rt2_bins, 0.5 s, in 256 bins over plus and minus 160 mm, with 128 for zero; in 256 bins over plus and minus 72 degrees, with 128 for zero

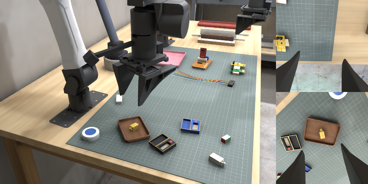R 254 -334 104, 0 0 -100, -94 35 0, 65. L 397 297 119, -1 4 -100, 7 100 4, 75. Camera 526 -795 414, -42 77 -49, 88 47 -2

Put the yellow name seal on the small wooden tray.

0 127 128 141 128 129 128 0 128 128 128 128 128 128 0
